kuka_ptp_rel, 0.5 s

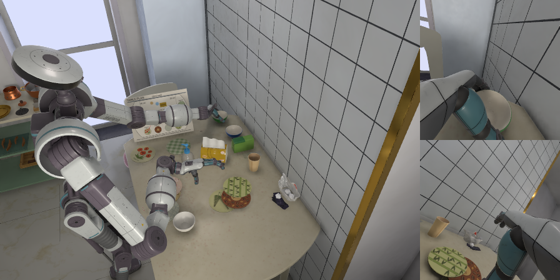R joints 37 36 -68 119 -40 -93 86, 608 -123 181, 61 -25 -75, 70 -28 66, 119, tips 21 -37 137, 30 153 138, 5 153 139. L joints 49 24 -25 46 -17 -50 128, 918 535 46, 68 0 -73, 0 -100 0, 113, tips 22 7 153, 30 -129 153, 6 -123 154. Torso joints 555. Base. Camera 229 -1295 1441, 24 73 -64, 94 -35 -4

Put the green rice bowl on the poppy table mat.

R: PTP_REL {A1 0.03, A2 -0.04, A3 -0.01, A4 -0.01, A5 -0.01, A6 -0.03, A7 -0.05}
L: PTP_REL {A1 0.04, A2 0.00, A3 0.01, A4 -0.06, A5 0.02, A6 0.05, A7 -0.01}
L: GRIP(95.1)
L: SET_thumb({thumb_x 0.2, thumb_y -16.1, thumb_z 3.4})
L: SET_index({index_x -0.3, index_y 12.4, index_z 4.1})
L: SET_middle({middle_x -0.3, middle_y 7.5, middle_z 0.4})
